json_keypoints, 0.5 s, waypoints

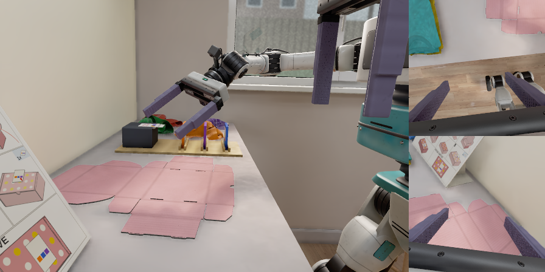R 663 -23 164, 70 45 -55, 65 -72 24, 128. L 391 290 251, 0 0 -100, 0 -100 0, 128. Camera 584 652 277, -3 -98 -21, -100 3 3
{"right": {"points": [578.2, -77.4, 229.7, 614.4, 30.1, 146.1, 710.6, -76.7, 181.3]}, "left": {"points": [391.3, 290.0, 370.8, 391.4, 216.1, 250.7, 391.3, 364.1, 250.9]}}

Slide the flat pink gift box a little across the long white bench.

{"right": {"points": [580.0, -114.6, 219.1, 613.5, -23.6, 116.7, 657.0, -165.0, 112.3]}, "left": {"points": [391.3, 290.2, 370.8, 391.4, 216.3, 250.8, 391.2, 364.3, 250.8]}}
